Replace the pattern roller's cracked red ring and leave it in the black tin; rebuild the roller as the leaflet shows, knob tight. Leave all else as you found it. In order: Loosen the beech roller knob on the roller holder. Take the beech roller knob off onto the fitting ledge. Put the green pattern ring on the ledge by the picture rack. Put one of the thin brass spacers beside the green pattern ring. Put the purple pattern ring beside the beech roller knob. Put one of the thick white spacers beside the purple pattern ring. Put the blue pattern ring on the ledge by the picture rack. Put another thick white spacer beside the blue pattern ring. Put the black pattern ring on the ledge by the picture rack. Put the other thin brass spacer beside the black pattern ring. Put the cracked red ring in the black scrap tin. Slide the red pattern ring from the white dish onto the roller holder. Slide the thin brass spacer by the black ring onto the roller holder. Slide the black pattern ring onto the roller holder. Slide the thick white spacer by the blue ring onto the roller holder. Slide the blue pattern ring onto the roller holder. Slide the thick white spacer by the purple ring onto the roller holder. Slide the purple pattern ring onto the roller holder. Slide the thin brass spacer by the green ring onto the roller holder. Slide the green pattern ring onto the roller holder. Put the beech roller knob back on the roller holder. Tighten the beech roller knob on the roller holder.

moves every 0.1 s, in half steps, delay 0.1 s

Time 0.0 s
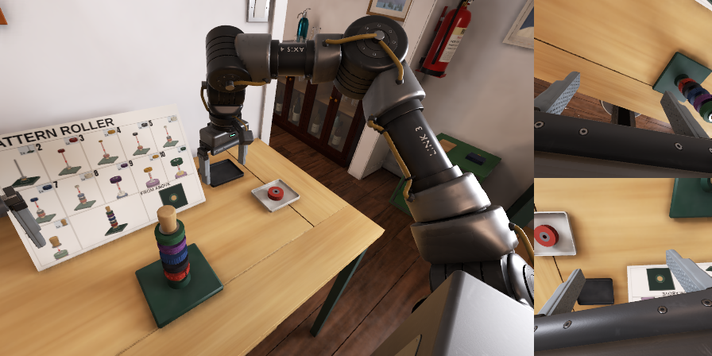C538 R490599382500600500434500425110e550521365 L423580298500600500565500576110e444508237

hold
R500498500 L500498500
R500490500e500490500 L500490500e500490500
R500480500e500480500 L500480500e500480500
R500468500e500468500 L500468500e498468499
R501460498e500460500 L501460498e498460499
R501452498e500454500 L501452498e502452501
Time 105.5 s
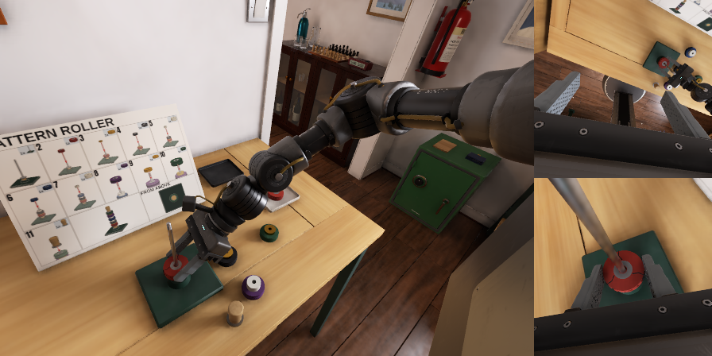C538 R468626331435567464452500588051e562547379 L423517298500600500565500576110e444446237

R500420500
R500398500e507436523
R498388499e504422525
R500382500
R500382500
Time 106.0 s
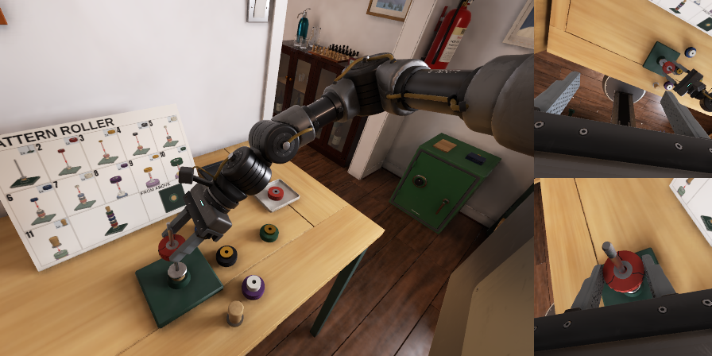C538 R468607331435567464452500588051e563534384 L423517298500600500565500576110e444446237

R499392502
R500410506500502500500
R506442521500506500500
R512474540500512500500
R520506566500520500500
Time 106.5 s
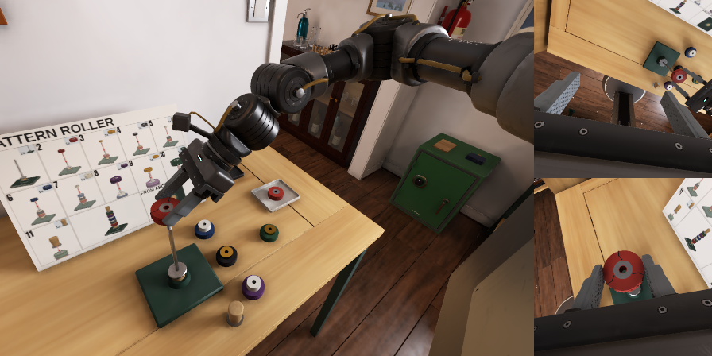C538 R468583333434567465454500589051e566519387 L423517298500600500565500576110e444446237

R526526587500526500500e558510509
R531540601500530500500e561518506
R532542606500530500500e566520505
R533544608502532501500e563524502
R533544608502532501500e555522500
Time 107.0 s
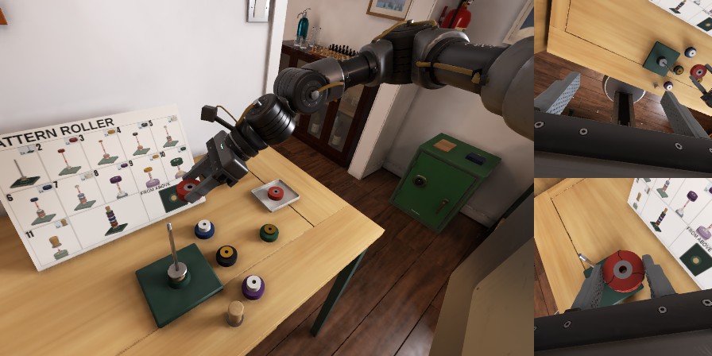C538 R475589354429567480473500596051e580521389 L423517298500600500565500576110e444446237

R531544608500532500500e547516499
R530546610500532500500e537516498
R528548611500534500500
R522548609500534500500
R513550610500534500500
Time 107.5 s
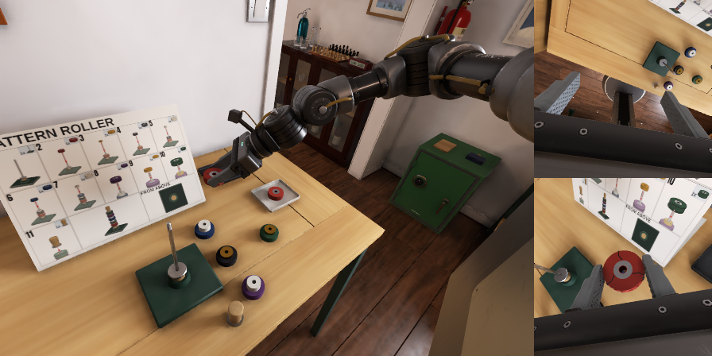C538 R483600381426567500500500600051e591526388 L423517298500600500565500576110e444446237

R507550610502532501500
R499552608502532501500
R498554607502532501500
R494556606500532500500
R491556607500532500500
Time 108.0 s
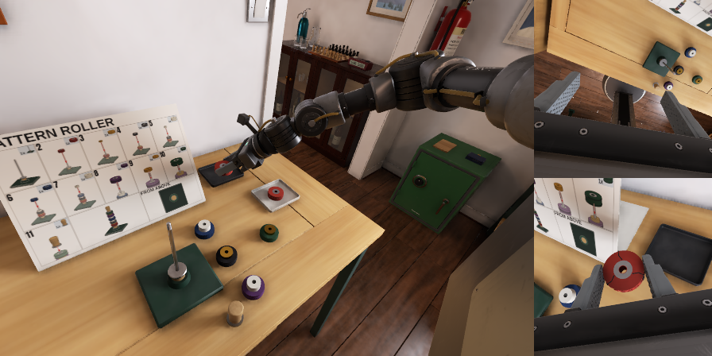C538 R485615411429567522530500595051e586536386 L423517298500600500565500576110e444446237

R491550596502530501500
R494546587502528501500
R495532564500522500500
R495520539500514500500
R496510518
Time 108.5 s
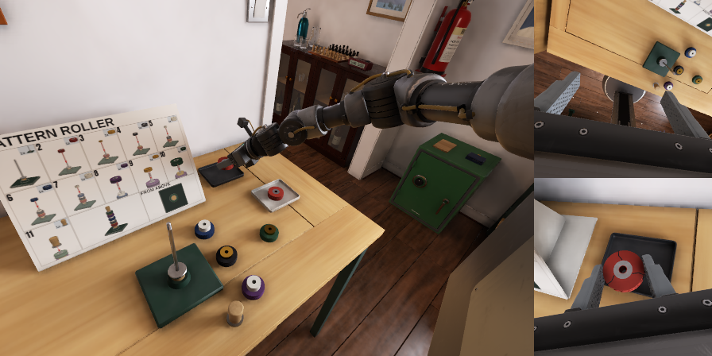C538 R484625431435567536549501587051e577543383 L423518298500600500565500576110e444446237

hold
hold
R501498498
hold
R497502501
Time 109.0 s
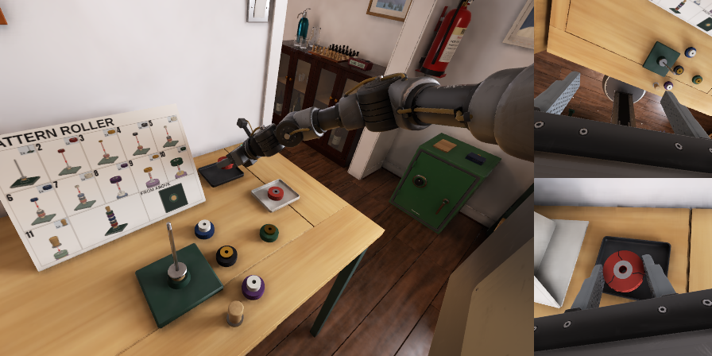C538 R484627433436567538552500585051e574544383 L423517298500600500565500576110e444446237

R492510506
R485526512
R479544518
R480552514
R489546509
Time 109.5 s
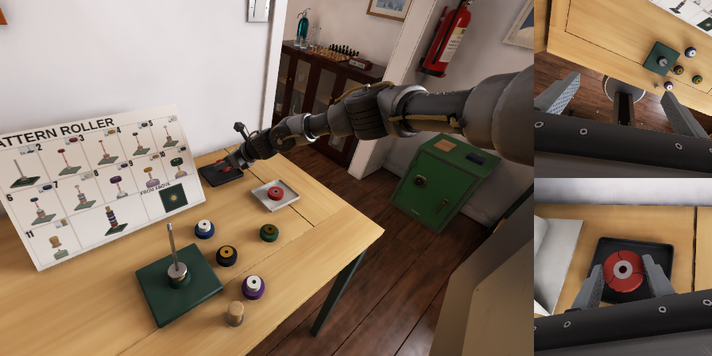C538 R481633436436567538552501586051e568548380 L423517298500600500565500576110e444446237

R497532503
R500518500
R503506499
hold
R500500500
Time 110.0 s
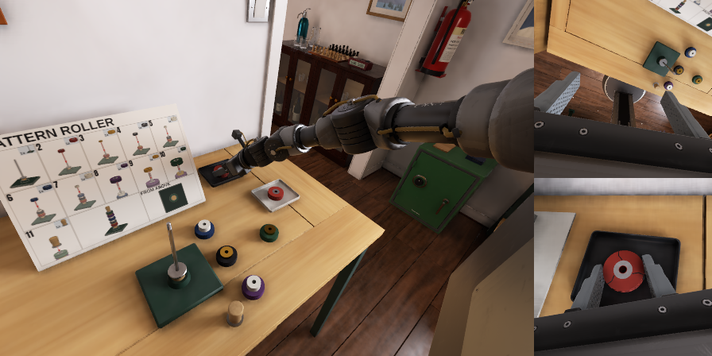C538 R480639437436567538552500586051e562555375 L423517298500600500565500576110e444446237

hold
hold
R500500500500500500510
R501500498500500500509
R501500498
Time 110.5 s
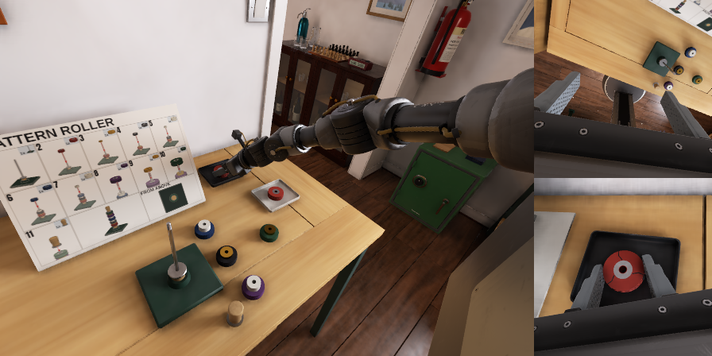C538 R480639437436567538552500586051e561555375 L423517298500600500565500576110e444446237

hold
R500498500500500500508
R503486499
R507472498
R518454491500494500500
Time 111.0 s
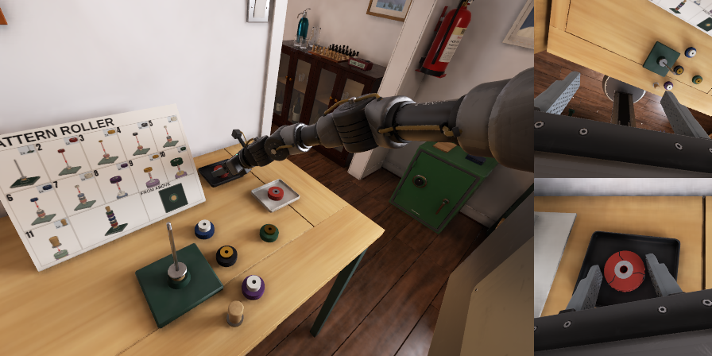C538 R480637436436567538552500586060e562554376 L423518298500600500565500576110e444446237

R534446482500484500500
R561456470500464500500e586444538
R584474457500446500500
R601486450500436500500
R610490444500430500500
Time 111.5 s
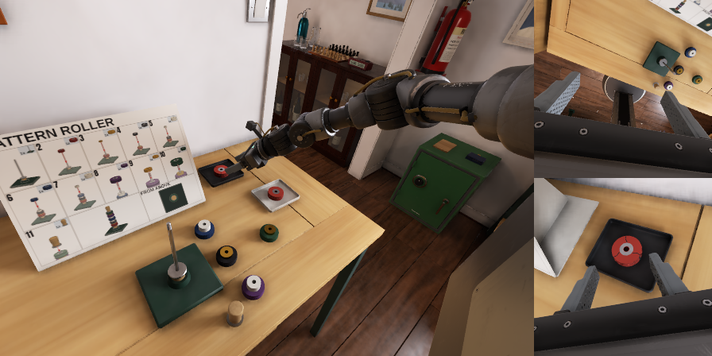C538 R496628428428567517523499597069e584541384 L423517298500600500565500576110e444446237

R615490442498426499500
R615490442497426501500
R611490447499430502500
R603494451500436500500
R575494464498452499500
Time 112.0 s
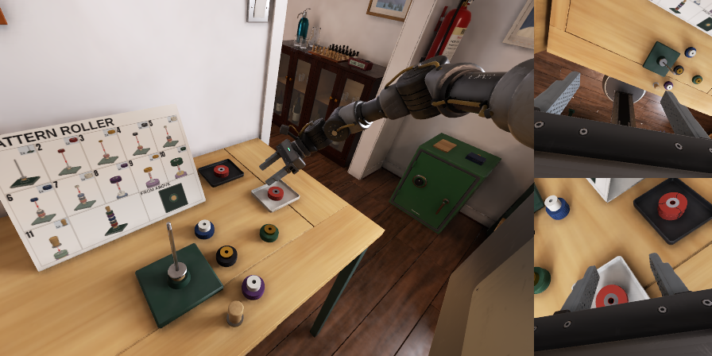C538 R522626415430567475465499594069e597534386 L423517298500600500565500576110e444446237

R550496477498468499500
R525498487
R510500495500492500500
hold
hold
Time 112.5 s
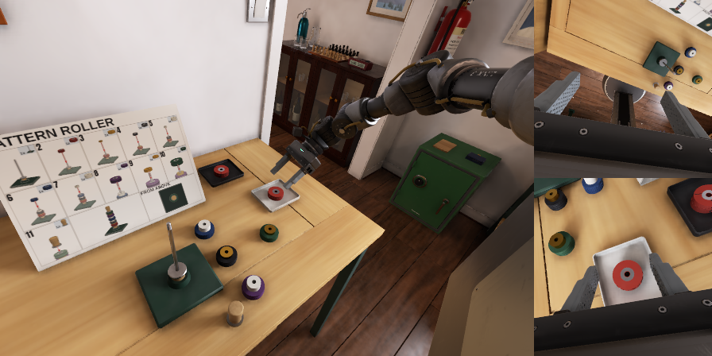C538 R529625412435567464452499588069e597533386 L423517298500600500565500576110e444446237

hold
R499508497
R499520497
R495540496
R493554496
R491556495
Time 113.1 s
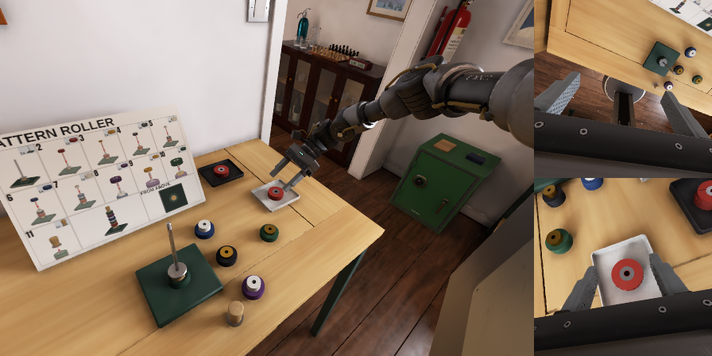C538 R529629411435567464452500588069e595537385 L423517298500600500565500576110e444446237

R493544496
R497528497
R497514497500502500460
R500506500500502500460
R498502499500500500460
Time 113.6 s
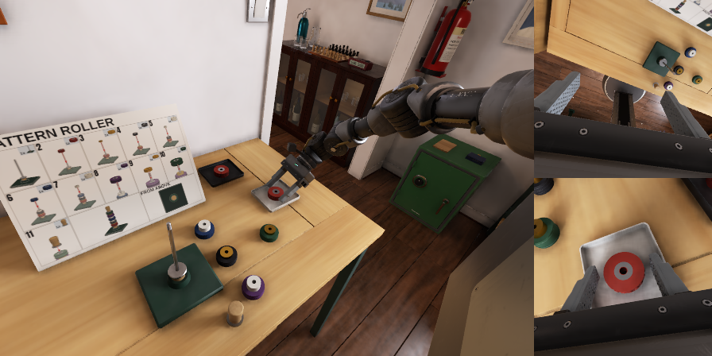C538 R527639410435567464452500588069e590546383 L423517298500600500565500576110e444446237

R500502500500500500460
R498500499500500500460
R500500500500500500490
R500500500500500500490
R500500500500500500490
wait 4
R501488498
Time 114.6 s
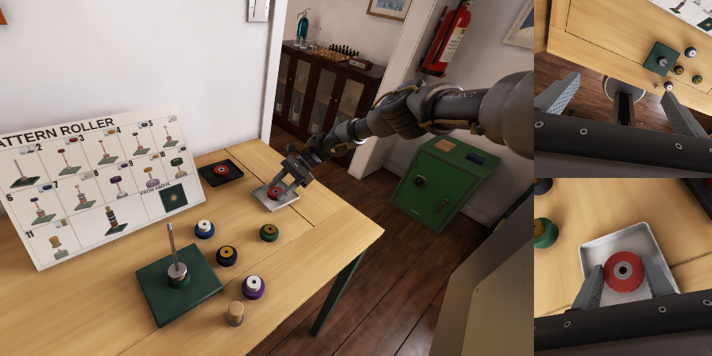C538 R527639410435567464452500588051e589546382 L423517298500600500565500576110e444446237

R499472497
R496446494
R491430484
R476426460
R461434434
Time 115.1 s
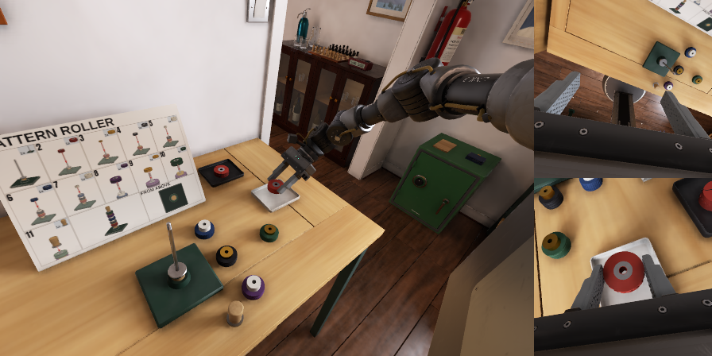C538 R525626407435567465452500588051e596533386 L423517298500600500565500576110e444446237

R452440418
R447440412
R445440412
R446442410
R444442409
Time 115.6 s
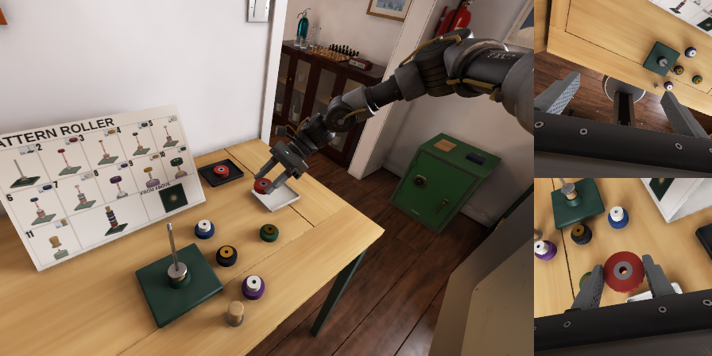C538 R513613388435567465452500588051e601523388 L423517298500600500565500576110e444446237

R446442410
R444442409
R444442409
R444442411
R445442412
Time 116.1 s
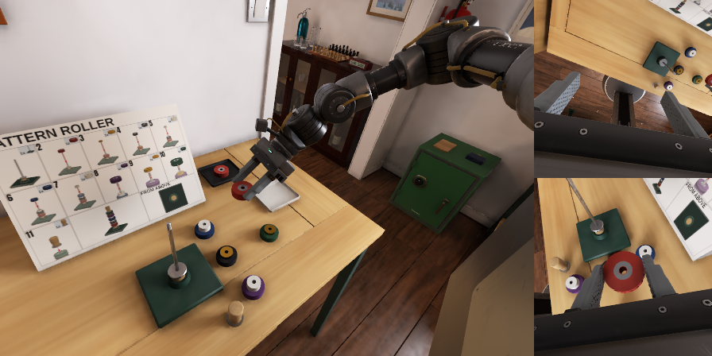C538 R499599366435567465452500588051e598518388 L423517298500600500565500576110e444446237

R446442410
R446442410
R449446415
R454452425
R466464444
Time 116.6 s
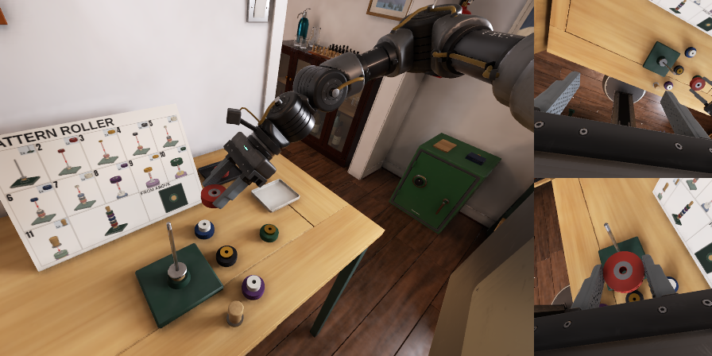C538 R484585343435567465452500588051e583513389 L423517298500600500565500576110e444446237

R479476463
R491488482
hold
hold
hold
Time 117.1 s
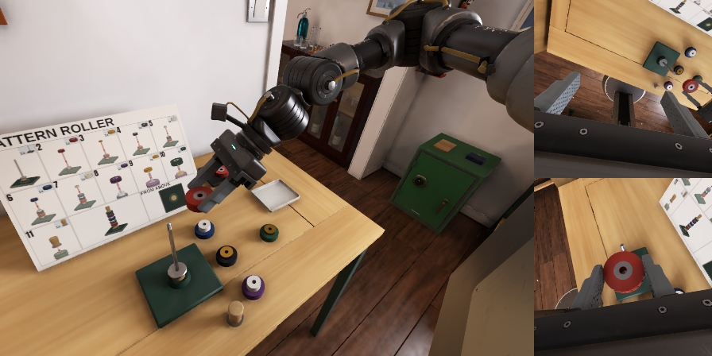C538 R482581338435567464452500588051e579512389 L423517298500600500565500576110e444446237

hold
R489500494501500498500e481490500
R475500487
R454500474504500495500
R440502465504500493500
R442510466504500493500
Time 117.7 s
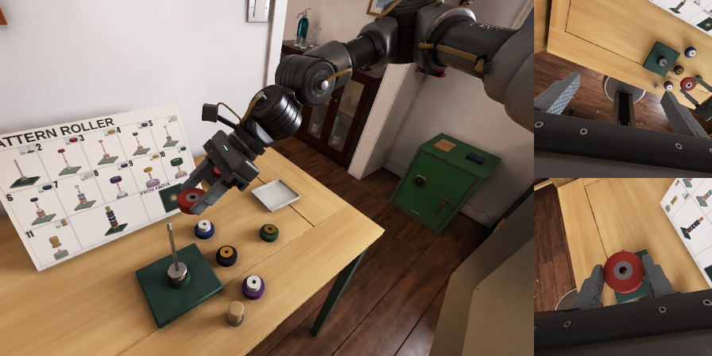C538 R477582336436568465452500588051e573510389 L423517298500600500565500576110e444446237

R456520474
R477528486
R495528496500500500500
R501520503
R502508501
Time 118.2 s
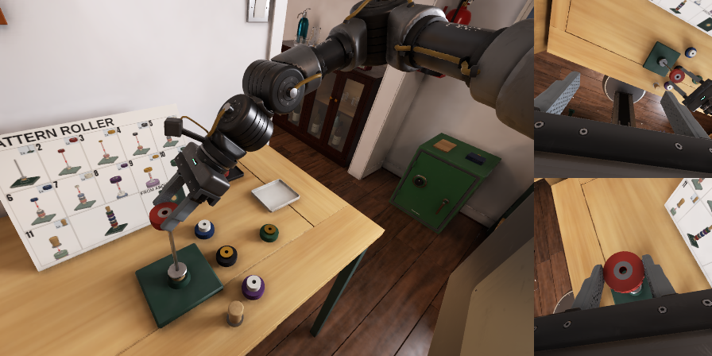C538 R468587331438571466452500588051e559513386 L423518298500600500565500576110e444446237

hold
hold
hold
R500502500
R502504501
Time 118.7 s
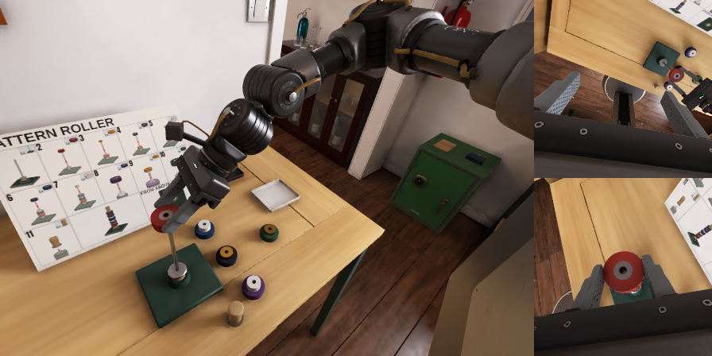C538 R468588331438571466452500588051e559514386 L423517298500600500565500576110e444446237

R502508501
R500510500
R498510499
R498510499
R498510499
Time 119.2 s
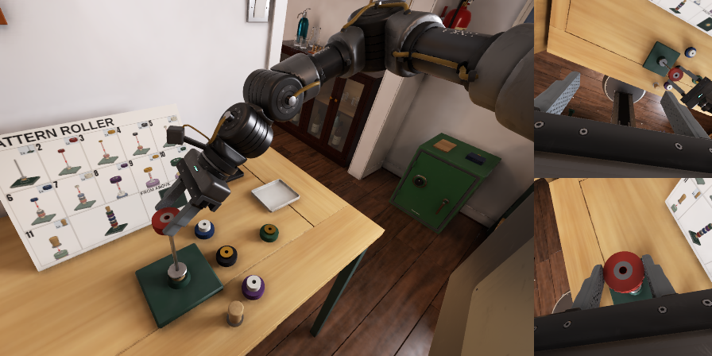C538 R468590331438571466452500588051e559515385 L423517298500600500565500576110e444446237

R500512500
R500510500e494498498
R498510499e494500498
R499508497
R499510497
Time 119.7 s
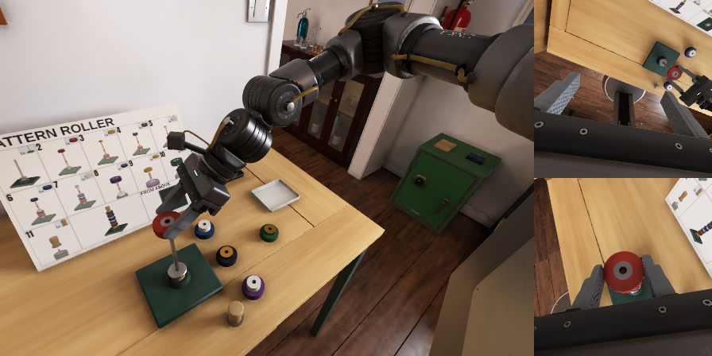C538 R468592331438571466452500588051e558516385 L423517298500600500565500576110e444446237

R498508499
R498504499
hold
hold
R500508500499500504500
R500522500496500507500
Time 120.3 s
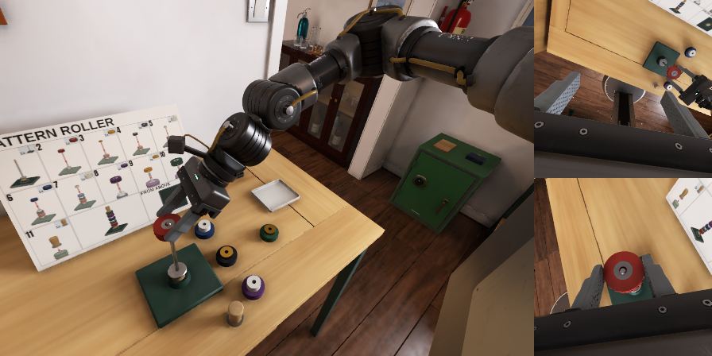C538 R468594331438571466452500588051e558517385 L423517298500600500565500576110e444446237

R502548501495500509500
R502568501
R502584501
R500588500
R500590500
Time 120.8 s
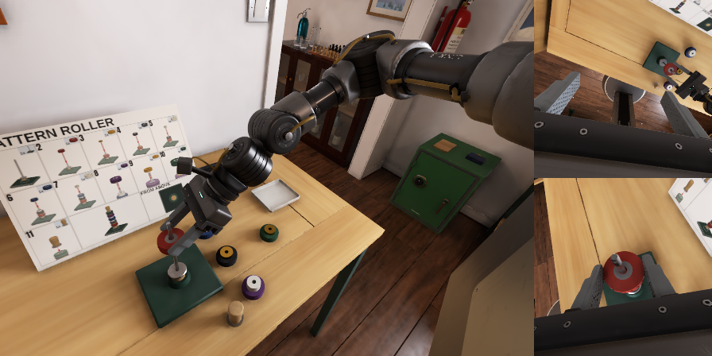C538 R468608331435567464452500588051e560532383 L423517298500600500565500576110e444446237

R501584498e489554482
R500568500e489542484
R500550500e492530487
R500528500
R500514500
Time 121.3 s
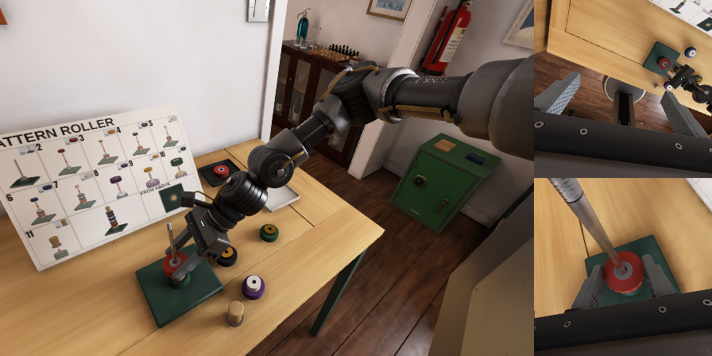C538 R468625331435567464452500588051e558541380 L423517298500600500565500576110e444446237

hold
hold
hold
R500500500500500500510
R500500500500500500509
hold
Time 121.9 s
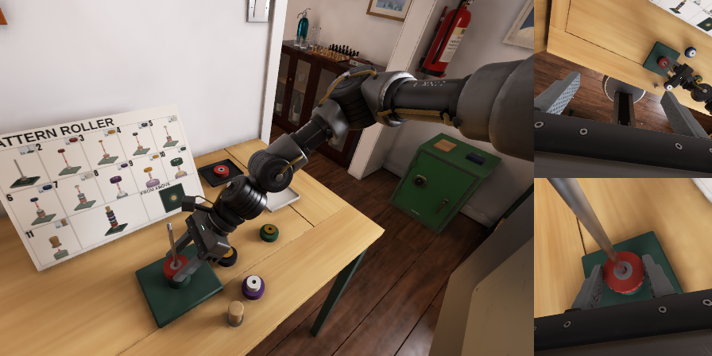C538 R468627331435567464452500588051e558542379 L423517298500600500565500576110e444446237

hold
R506498502
R515494507
R532488517
R553482531
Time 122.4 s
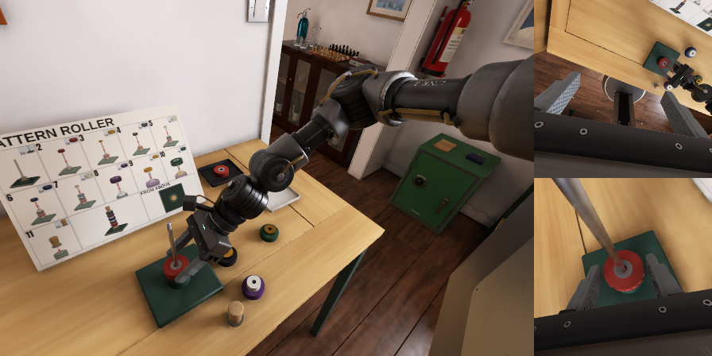C538 R469626332435567464452500588060e559542380 L423517298500600500565500576110e444446237

R571484545499500502491
R582492557
R584500562
R578506558e571482514
R562508548
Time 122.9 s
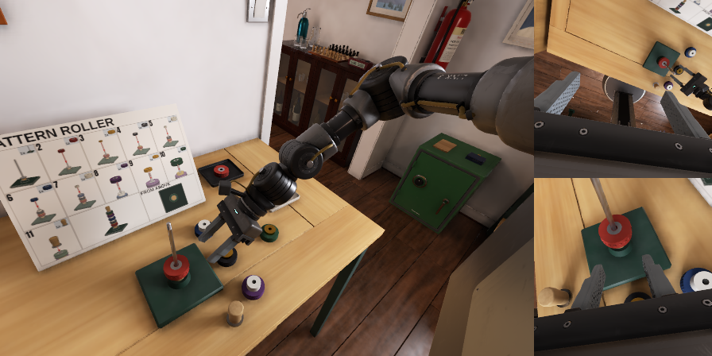C538 R488624344434567465452500588051e580536386 L423517298500600500565500576110e444446237

R542506533
R523504518
hold
hold
hold
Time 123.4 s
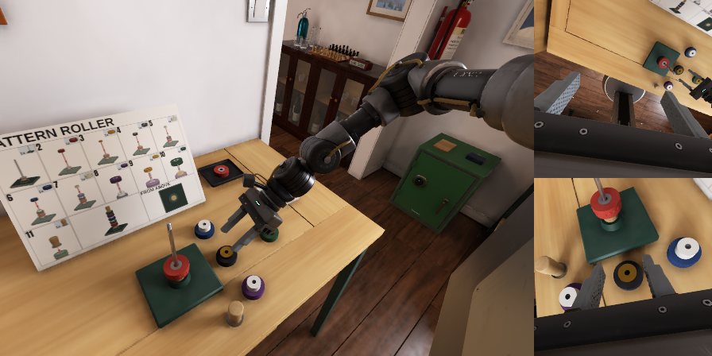C538 R496625350434567464452500588051e586535386 L423517298500600500565500576110e444446237

R496512499
R491528497
R489544494
R490550492
R492538493
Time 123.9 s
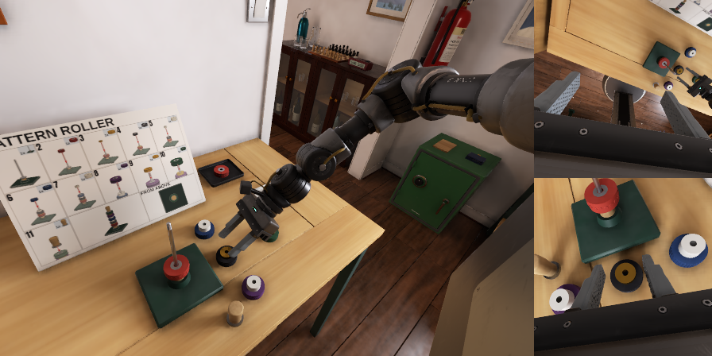C538 R494632349435567464452500588051e582540385 L423517298500600500565500576110e444446237

R497522497501500498460
R498510499500500500460
R500506500500500500460
R500502500500500500460
R500498500500500500465
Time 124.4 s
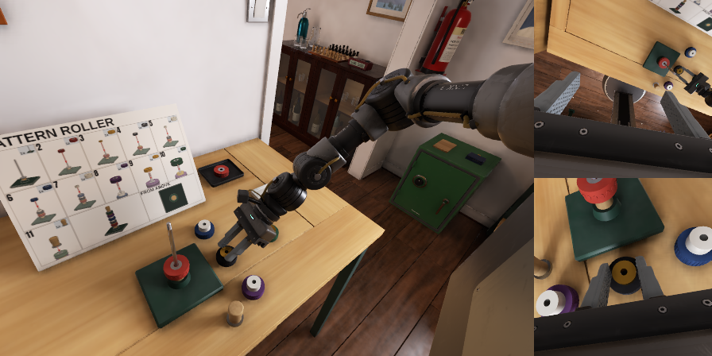C538 R493636349435567464452500588031e580543384 L423517298500600500565500576110e444446237

hold
hold
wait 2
R500488500
R500474500
R498448499
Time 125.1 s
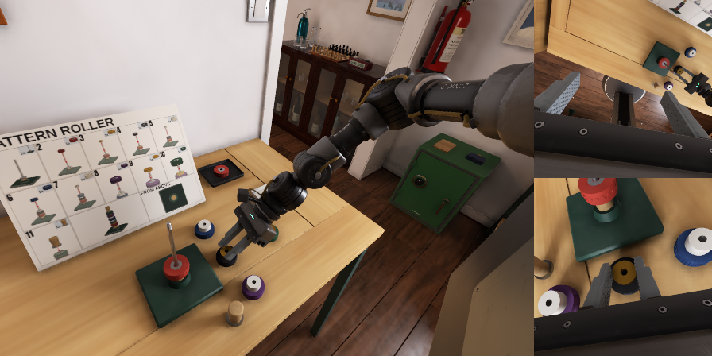C538 R493634349435567464452500588031e581542384 L423517298500600500565500576110e444446237

R494424494
R484404486e504436518
R475396479
R469396473
R465396471
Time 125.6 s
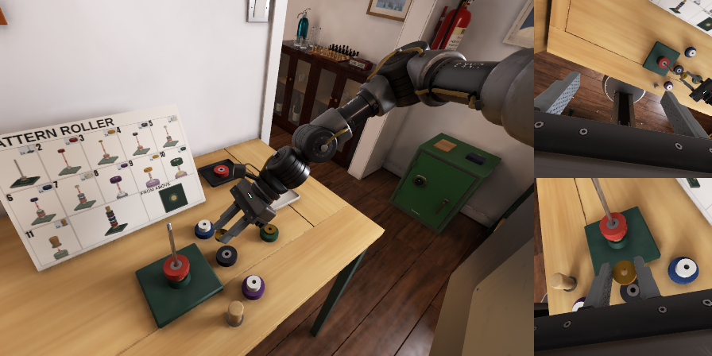C538 R490614346435567464452500588031e582530387 L423517298500600500565500576110e444446237

R466396469
R467396472
R469402473
R472414476e476440502
R479440482e477456499
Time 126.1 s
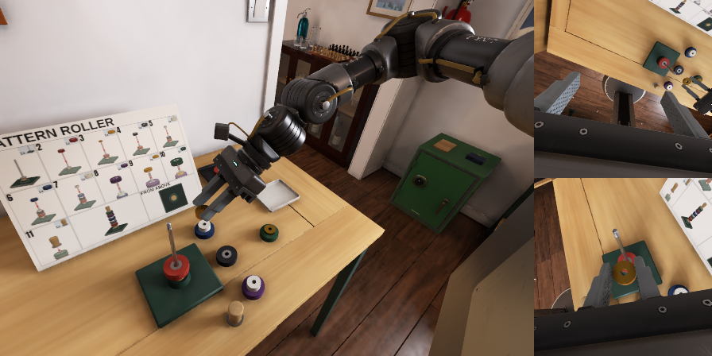C538 R481587339435567464452500588031e577514389 L423517298500600500565500576110e445446237

R487462489
R494480494500500500500
hold
hold
hold
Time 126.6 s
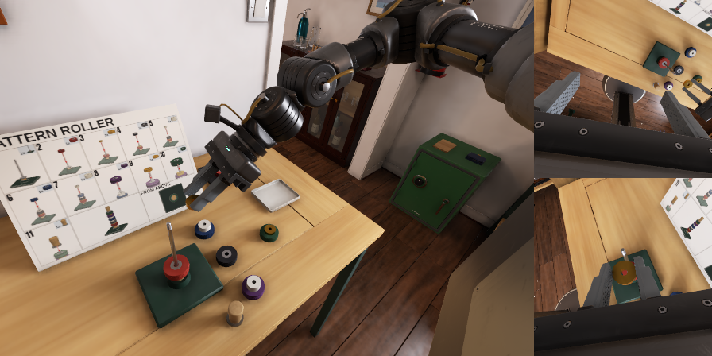C538 R479582337435567464452500588031e575510389 L423517298500600500565500576110e444446237

hold
R491500495501500498500
R479500489503500497500
R459500478504500493500
R449502470506500489500
R451510471506500489500
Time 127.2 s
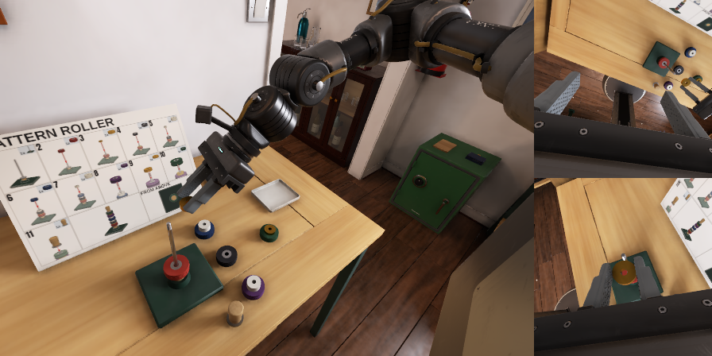C538 R475582335436569465452500588031e569509388 L423517298500600500565500576110e444446237

R463522477504500493500
R482530490
R496528499
R504516501500500500500
hold
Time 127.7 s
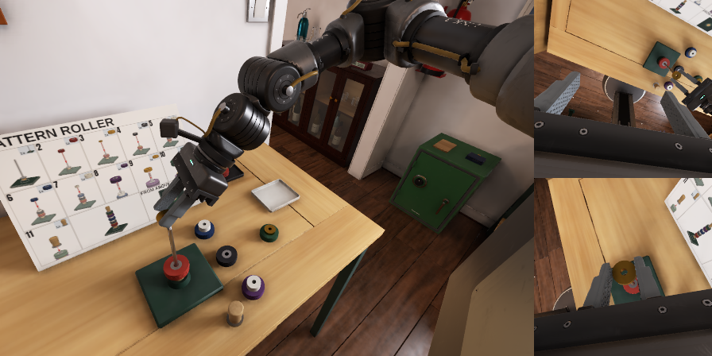C538 R467588331440573467452500588031e557511385 L423517298500600500565500576110e444446237

hold
hold
hold
R500502500
R500506500
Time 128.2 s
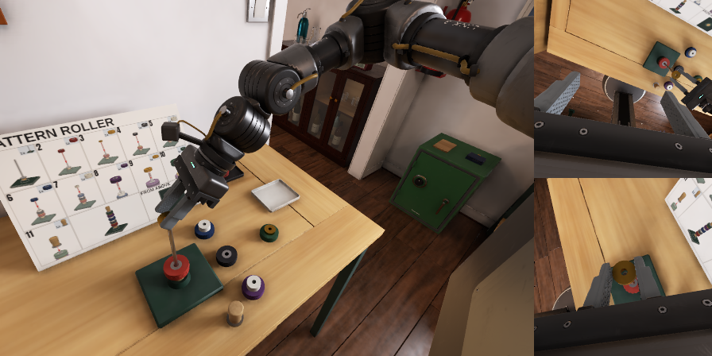C538 R468588331440573467452500588031e557511385 L423517298500600500565500576110e444446237

R500508500
R500510500
R500510500
R499510497
R498510499
